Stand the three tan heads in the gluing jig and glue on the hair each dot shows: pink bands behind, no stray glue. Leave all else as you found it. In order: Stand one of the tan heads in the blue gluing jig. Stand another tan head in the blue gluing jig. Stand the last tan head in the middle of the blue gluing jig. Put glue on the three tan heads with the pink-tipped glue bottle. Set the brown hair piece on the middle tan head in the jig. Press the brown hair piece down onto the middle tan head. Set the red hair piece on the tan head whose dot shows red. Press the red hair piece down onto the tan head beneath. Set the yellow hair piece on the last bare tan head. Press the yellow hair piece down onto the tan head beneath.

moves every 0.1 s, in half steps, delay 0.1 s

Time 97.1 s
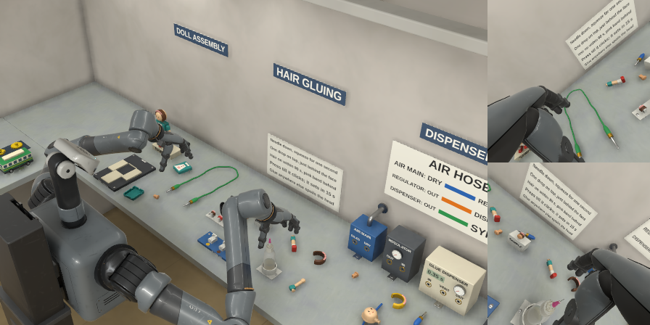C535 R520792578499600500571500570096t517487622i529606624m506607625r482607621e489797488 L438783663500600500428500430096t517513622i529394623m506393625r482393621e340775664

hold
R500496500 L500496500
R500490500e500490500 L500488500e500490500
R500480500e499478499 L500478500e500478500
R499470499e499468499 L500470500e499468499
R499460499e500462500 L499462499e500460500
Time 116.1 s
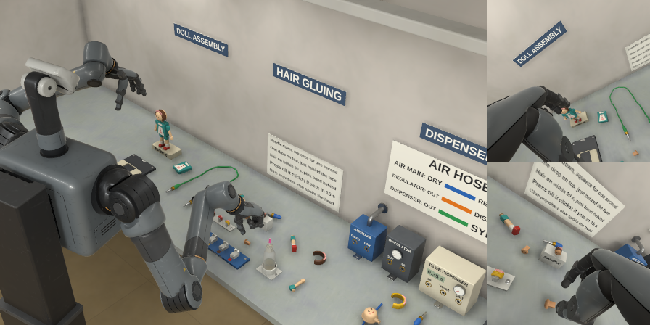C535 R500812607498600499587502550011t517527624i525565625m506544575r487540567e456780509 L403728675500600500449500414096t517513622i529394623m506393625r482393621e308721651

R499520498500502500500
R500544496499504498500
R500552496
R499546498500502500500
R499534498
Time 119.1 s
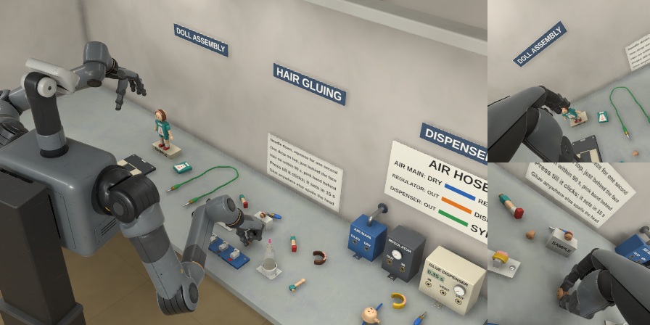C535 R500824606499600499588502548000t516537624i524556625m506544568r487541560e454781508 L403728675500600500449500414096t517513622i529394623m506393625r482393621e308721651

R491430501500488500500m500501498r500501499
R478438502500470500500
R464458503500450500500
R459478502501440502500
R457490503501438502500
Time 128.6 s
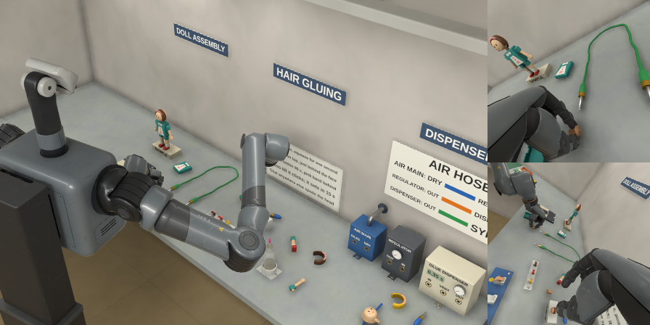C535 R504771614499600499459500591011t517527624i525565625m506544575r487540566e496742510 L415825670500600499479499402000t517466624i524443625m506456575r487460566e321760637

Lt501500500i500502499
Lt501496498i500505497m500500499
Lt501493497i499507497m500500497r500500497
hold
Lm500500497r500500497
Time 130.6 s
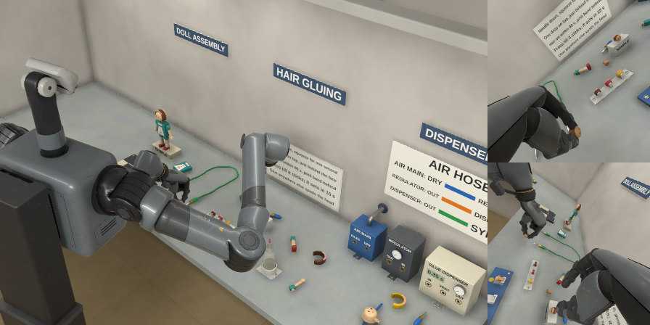C535 R504771614499600499459500591011t517527624i525565625m506544575r487540566e496742510 L446809638499600499420499440000t516465623i524445625m506455565r487458558e337755643

L587498409499558498500e574490502
L586498410497558499500e581484497
L586496410497558499500e585480493
L586496410499556498500e590476487
L587498409499556498500e595472479
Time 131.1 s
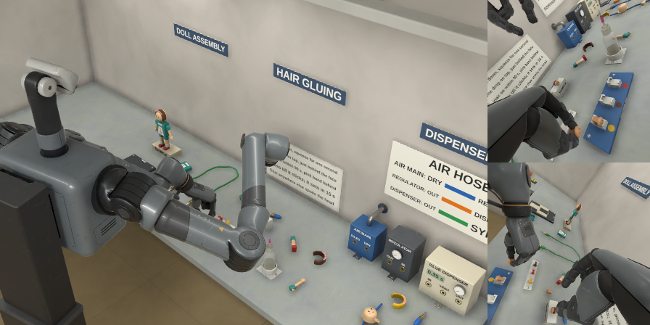C535 R504771614499600499459500591011t517527624i525565625m506544575r487540566e496742510 L469808613499600499400499490000t516465623i524445625m506455565r487458558e360750642

L587498412499556498500e599466470
L581502418496554498500
L570508427496546498500
L550520448499532498500
L529530471499520498500
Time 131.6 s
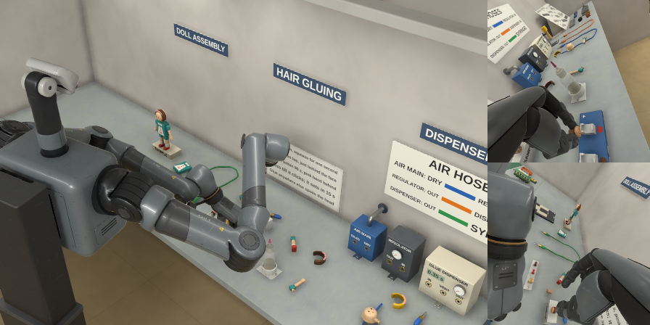C535 R504771614499600499459500591011t517527624i525565625m506544575r487540566e496742510 L488811592499600499406500534000t516465623i524445625m506455565r487458558e383743632

L512530488
L503524498
L500512500500500500500
hold
hold
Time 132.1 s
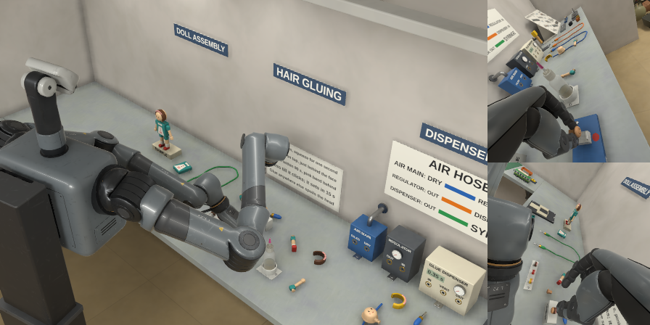C535 R504771615499600499459500591011t517527624i525565625m506544575r487540566e496742510 L490816591499600498408500538000t516465623i524445625m506455565r487458558e386744628

L498504501501502497500
L496510500501504497500
L496512500501504497500
L498510501
L500512500
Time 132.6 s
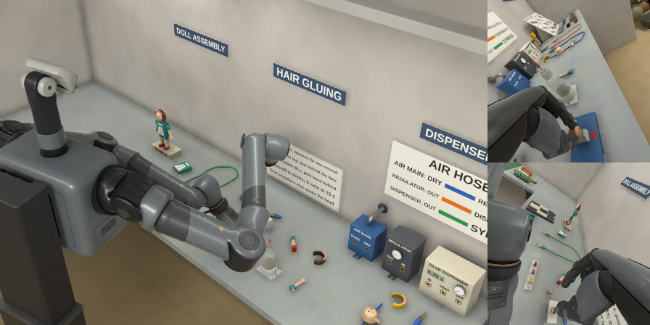C535 R504771615499600499459500591011t517527624i525565625m506544575r487540566e496742510 L490818591501600499408501540000t516465623i524445625m506455565r487458558e385745628

L499512498
hold
hold
hold
Lt502497499i500503499
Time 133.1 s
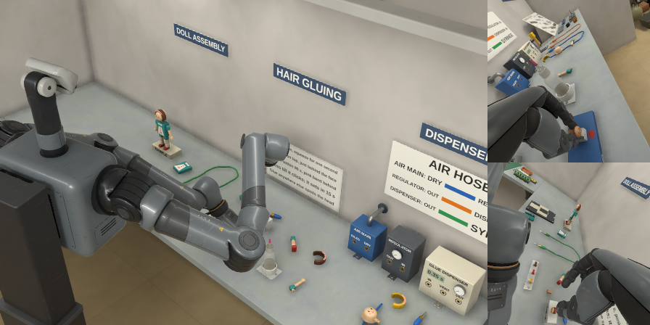C535 R504771614499600499459500591011t517527624i525565625m506544575r487540566e496742510 L489819591501600499409502540000t516465623i524445625m506455565r487458558e385746627

Lt500501500i500501500
Li500499500
Lt500502500i500498500
Lt500502500i500497500
L501502502t500503500i500497500
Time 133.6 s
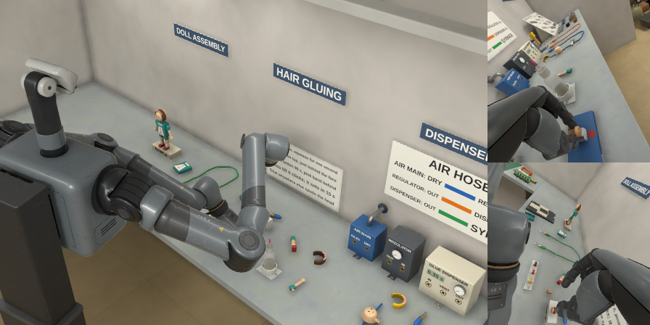C535 R504771614499600499459500591011t517527624i525565625m506544575r487540566e496742510 L489819591501600499409501540001t516467623i524443625m506455565r487458558e385746627

Lt501507500i501490500m500501504r500501503
Li501489500m500501507r500501505
Lt501503500i501489500m500501507r500501506
Li500497500m500500505r500500505
Li500502500m500500503
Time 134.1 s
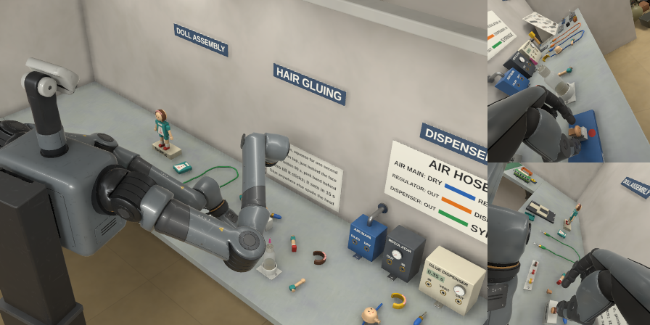C535 R504771615499600499459500591011t517527624i525565625m506544575r487540566e496742510 L490819591501600499408501540012t517473624i525432625m506456572r487460564e385746627

Lm500500502r500500502
hold
Lm500500501
hold
L500494500
L500486500
L497472502
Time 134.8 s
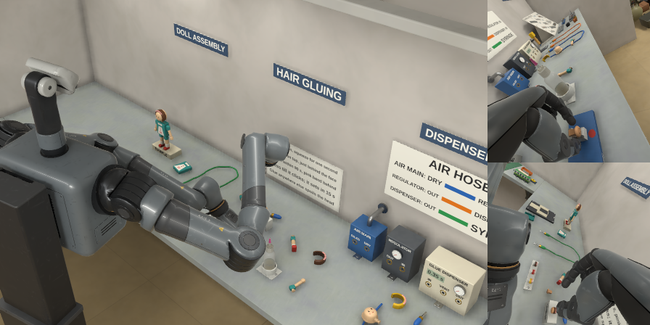C535 R504771614499600499459500591011t517527624i525565625m506544575r487540566e496742510 L490819591501600499409501540011t517473624i525435625m506456575r487460566e385746628

L491456505
R497512511502502496500 L474448518500506500500e476470545
R495536526507502493500 L444448539500514500500
R492560545513502487500 L419454555498520501500
R489576558517504482500 L405462563498522501500
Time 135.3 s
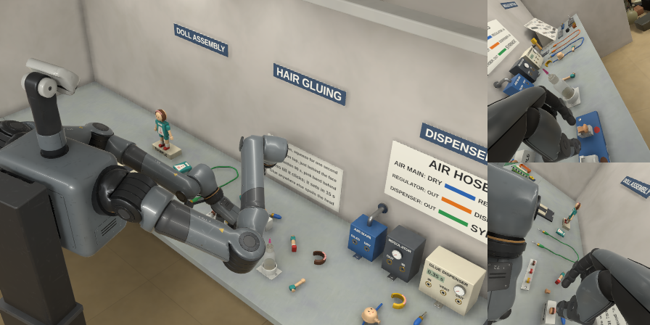C535 R504776618502600503460498592011t517527624i525565625m506544575r487540566e495746512 L481807596501600499411502546011t517473624i525435625m506456575r487460566e375739641

R486586565518506480500 L399468565499524503500
R487590567520506479500 L396472564499524503500
R489588563520504479500 L397470566499524503500e410460544
R488584557519504481500 L397472566499524503500e409460535
R491576546515502486500 L399472564498526501500e410464525
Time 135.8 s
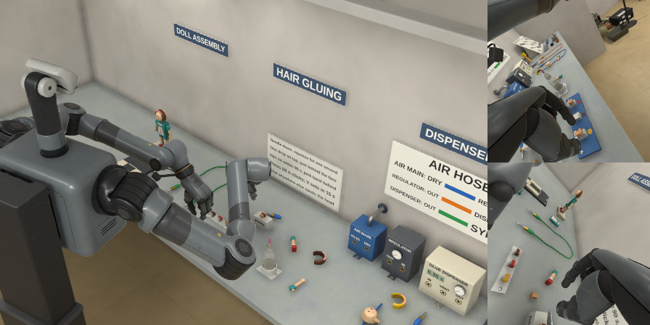C535 R502799636520596519463490592011t517527624i525565625m506544575r487540566e487759519 L454798614501600499423501564011t517473624i525435625m506456575r487460566e350729655

R494568529508502490500 L397472566498526501500
R497546514506502494500 L397470566499524503500
R498522504 L396472564499524503500
L399474562499524503500
L406476560499524503500e430470494
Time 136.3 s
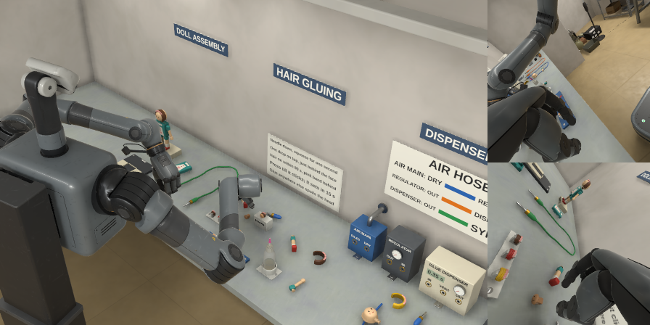C535 R501811642526594524464486592011t517527624i525565625m506544575r487540566e483764522 L427790632501600499439501579011t517473624i525435625m506456575r487460566e326722656

L421490551499520503500
L444512539498514501500
L467522523498508501500
L486512508
hold
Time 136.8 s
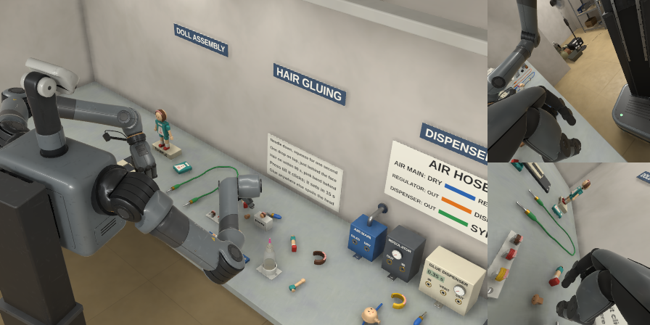C535 R501811642526593524464486592011t517527624i525565625m506544575r487540566e483764522 L411791642500600498450502587011t517473624i525435625m506456575r487460566e317720655

hold
R497526499499502498500
R496550498
R496554498500502500500
R497544499500502500500
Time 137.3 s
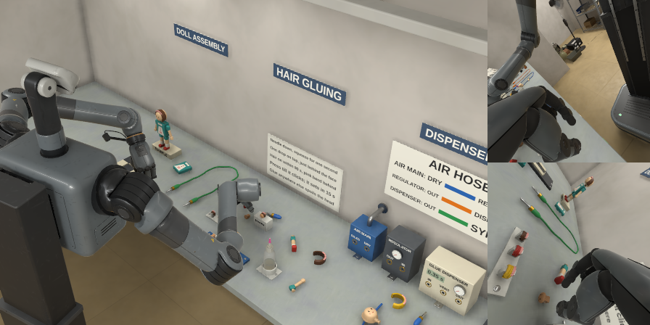C535 R500818641527593523465487593011t517527624i525565625m506544575r487540566e481767522 L411791642500600498450501587011t517473624i525435625m506456575r487460566e318720655

R499532498 L500500500
R499520498
R499514498
R500514500
R502510499
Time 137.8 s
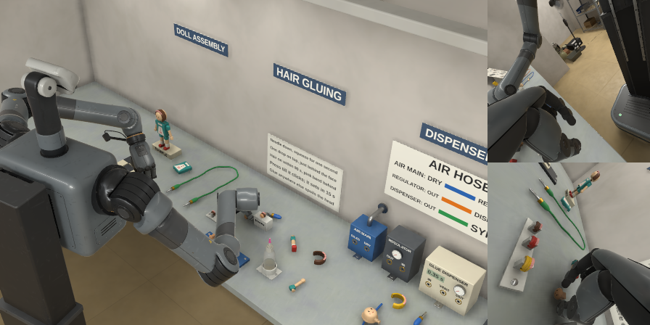C535 R500825641527593523466487593011t516528624i525565625m506544575r487540566e479768523 L411791642500600498450501587011t517473624i525435625m506456575r487460566e318720655

hold
hold
R500506500t501502500i500496500
R500502500t501504500i500494500
Rt501505500i499494500
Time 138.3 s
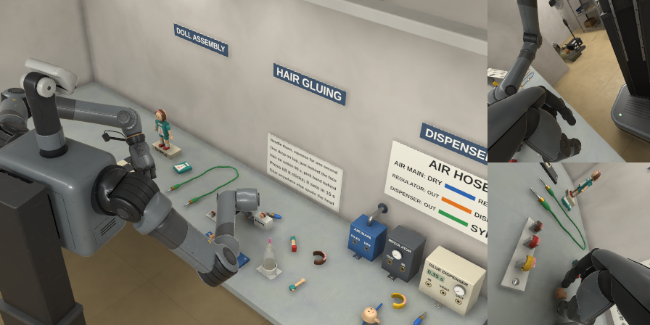C535 R500825641527593523466487593009t516528624i525564625m506544575r487540566e479768523 L411791642500600498450501587011t517473624i525435625m506456575r487460566e318720655

Rt501505500i499494500
Rt501505500i500494500
Rt501504500i500494500
Rt500505500i499493499
Rt501503499i500495498
